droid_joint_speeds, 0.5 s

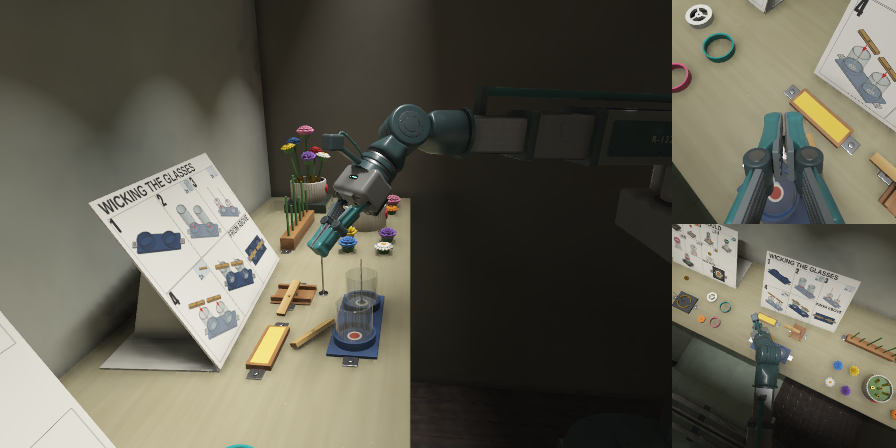R joints -22 94 100 81 26 -51 145, 761 363 179, 51 56 -65, 74 -67 0, 1. Torso joints 588. Base. Camera 631 950 408, 17 -93 -31, -99 -17 -4

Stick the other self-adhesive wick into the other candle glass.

[0.00, -0.19, -0.030, -0.030, 0.08, 0.17, -0.12, 1.00, 0.000, 0.000, 0.000, 0.000]
